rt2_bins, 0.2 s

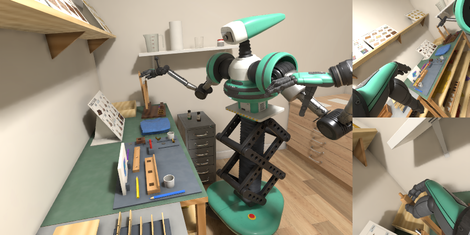R 411 -772 1091, 91 -28 -32, -28 -96 4, 12, tips 16 34 124, 23 62 125, 6 61 125, -10 42 57, -20 38 54. L 290 432 1110, 28 -40 -87, -49 72 -49, 96, tips 15 12 123, 21 -106 124, 4 -106 125, -13 -107 122, -28 -104 102. Base. Camera 865 849 1315, -39 -86 -34, -90 44 -8

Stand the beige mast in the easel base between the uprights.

0 127 127 127 128 128 127 255 128 128 128 128 128 128 128 128 128 128 128 128 128 128 128 128 128 128 128 128 128 0 128 128 128 128 128 128 128 128 128 128 128 128 128 128 128 128 128 128
